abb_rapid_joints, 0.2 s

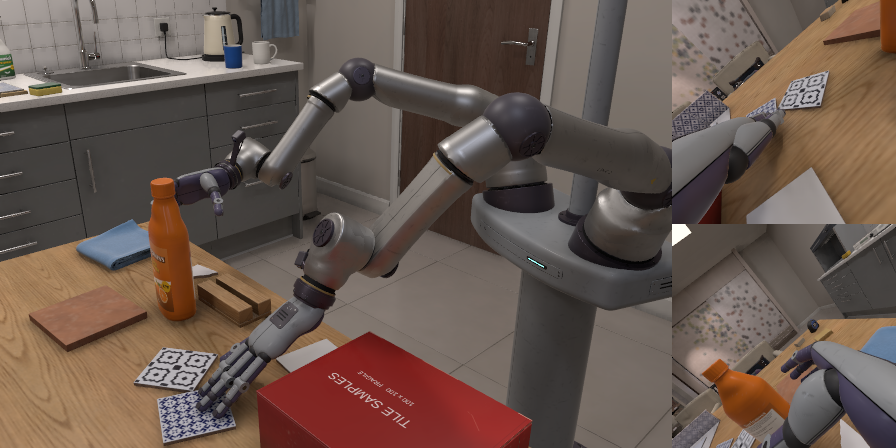R joints 11 62 75 -70 -41 108, 780 -159 151, 24 93 -26, 97 -26 -1, 99, tips 17 -6 137, 28 109 138, 5 109 138, -17 109 133. L joints 1 61 84 -98 23 97, 713 213 -13, -4 -1 -100, -97 -22 4, 39, tips 61 -114 82, 34 -162 101, 6 -177 101, -23 -164 101. Camera 906 999 589, -32 -87 -38, -94 35 -1
T_ROB_R: MoveAbsJ [10.8,62.2,75.4,-70.2,-41.1,108.2], vmax, fine, tool0;
T_ROB_R: g_MoveTo 98.8;
T_ROB_R: Set_thumb [16.8,-6.2,136.8];
T_ROB_R: Set_index [27.8,109.0,138.0];
T_ROB_R: Set_middle [5.5,109.2,138.0];
T_ROB_R: Set_ring [-17.0,108.9,133.4];
T_ROB_L: MoveAbsJ [1.3,61.4,84.5,-98.4,23.1,96.6], vmax, fine, tool0;
T_ROB_L: g_MoveTo 38.8;
T_ROB_L: Set_thumb [61.0,-114.1,81.8];
T_ROB_L: Set_index [33.9,-162.0,101.0];
T_ROB_L: Set_middle [5.5,-176.9,101.2];
T_ROB_L: Set_ring [-22.7,-164.2,101.0];

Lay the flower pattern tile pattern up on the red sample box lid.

T_ROB_R: MoveAbsJ [10.7,62.2,75.3,-70.2,-41.1,108.2], vmax, fine, tool0;
T_ROB_R: g_MoveTo 99.4;
T_ROB_R: Set_thumb [16.9,-6.2,136.8];
T_ROB_R: Set_index [27.6,109.1,138.0];
T_ROB_R: Set_middle [5.5,109.5,138.2];
T_ROB_R: Set_ring [-17.4,108.9,133.4];
T_ROB_L: MoveAbsJ [2.5,58.9,91.4,-102.1,22.9,101.3], vmax, fine, tool0;
T_ROB_L: g_MoveTo 23.0;
T_ROB_L: Set_thumb [61.1,-113.7,82.3];
T_ROB_L: Set_index [32.9,-157.0,108.0];
T_ROB_L: Set_middle [5.5,-164.9,117.2];
T_ROB_L: Set_ring [-21.7,-159.2,108.0];
